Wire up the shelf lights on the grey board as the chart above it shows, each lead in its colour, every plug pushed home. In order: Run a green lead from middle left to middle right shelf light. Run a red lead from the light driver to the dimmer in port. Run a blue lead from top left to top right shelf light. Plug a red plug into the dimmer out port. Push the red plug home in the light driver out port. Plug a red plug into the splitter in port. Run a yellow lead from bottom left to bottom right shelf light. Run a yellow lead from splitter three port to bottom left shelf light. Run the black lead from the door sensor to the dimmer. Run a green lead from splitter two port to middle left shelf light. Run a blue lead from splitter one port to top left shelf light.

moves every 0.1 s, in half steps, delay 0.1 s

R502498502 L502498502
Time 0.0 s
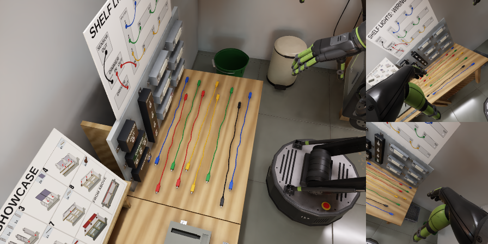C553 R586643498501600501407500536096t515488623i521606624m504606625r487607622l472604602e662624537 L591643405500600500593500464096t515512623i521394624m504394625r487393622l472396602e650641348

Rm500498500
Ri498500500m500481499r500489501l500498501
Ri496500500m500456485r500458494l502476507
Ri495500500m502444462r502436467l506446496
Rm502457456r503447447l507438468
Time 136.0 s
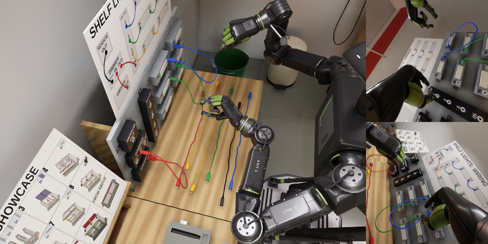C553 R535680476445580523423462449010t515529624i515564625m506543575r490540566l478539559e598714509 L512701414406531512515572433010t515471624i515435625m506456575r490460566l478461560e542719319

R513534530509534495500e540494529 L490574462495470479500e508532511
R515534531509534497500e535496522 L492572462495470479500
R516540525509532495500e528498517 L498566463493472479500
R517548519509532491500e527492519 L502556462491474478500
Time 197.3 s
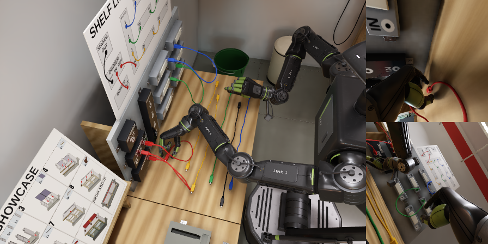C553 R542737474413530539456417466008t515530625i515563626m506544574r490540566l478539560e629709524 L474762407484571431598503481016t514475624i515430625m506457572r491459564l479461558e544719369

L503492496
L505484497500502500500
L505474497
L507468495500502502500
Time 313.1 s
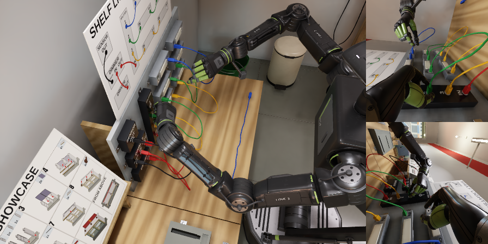C553 R502696450412547492483452414008t515530624i515562625m506544574r490541567l478539560e610677518 L469709418440566546460525412013t516473624i515432625m507458567r490458558l478458553e540722346

L509492495t499500501m500499506r500503504l501503504
L513488492i500501500r500502503l501501503
R502496498 L524482488
R507494497500502500500 L535478481502498500500t499495500i500505500m499500502r500499503l500499502
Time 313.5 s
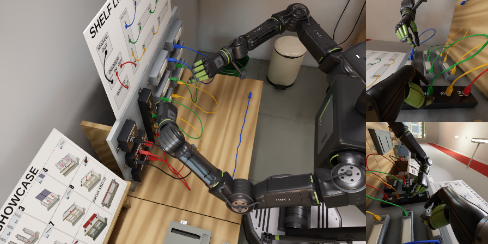C553 R502696450412547492483452414008t515530624i515562625m506544574r490541567l478539560e610677518 L471708417440566546460525412015t515474625i515432626m507457573r490461564l479461558e540723344

R517488495498510498500 L546478479504494501500t500492498i501508498m499500500r500499501l500500501
R530480493495516495500 L558484479506488501500t500496500i500504500m500500501r500499502
R540470488493522493500 L568490479510482502500t501490497i501510497m500500499r500499500l500500499
R549462486491528491500e514480500 L576494478514478502500t500502501i500499501m500500501r500500501l501500500
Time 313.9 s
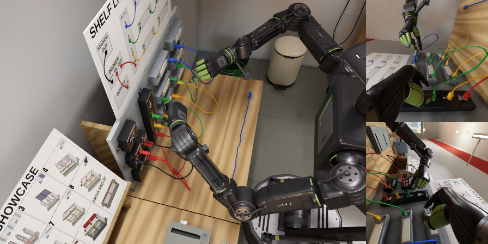C553 R505694449413549497476451416008t515530624i515562625m506544574r490541567l478539560e612677519 L480704413437564545464527411006t515468624i516438625m506457574r490460565l479461560e543728340

R553460484489532490500e512470498 L579496476514478502500t501491497i502509497m500500499r500500499l500500499
R555460486489532490500e509470495 L579496476514478502500t499504501i499496501m500500501r499500500l500500501
R553462488491530491500 L576498480512478502500t500504501
R546466489494528489500 L568498480512478502500r500500501
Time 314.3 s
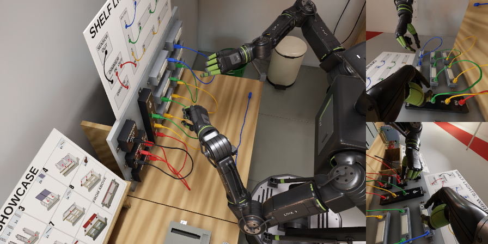C553 R518685447418556514452448430008t515530624i515562625m506544574r490541567l478539560e615671519 L499703408428558539481537409000t515464623i516442624m506457574r490460565l479461559e553743333

R534474491495522491500 L551498486508484501500
R523482494497514495500 L534498491506490499500e517518507
R511490496 L517498497i500499501e509510508
R504496499500502500500 Le502502502
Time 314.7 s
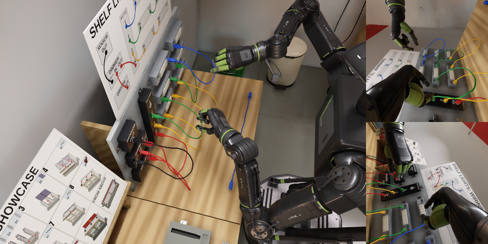C553 R525681446424561523440448439008t515530624i515562625m506544574r490541567l478539560e614666517 L509703405424555534491543410007t515470624i515438625m506457575r490460566l479461560e558748333

hold
L502498498
B499500500
B492500500
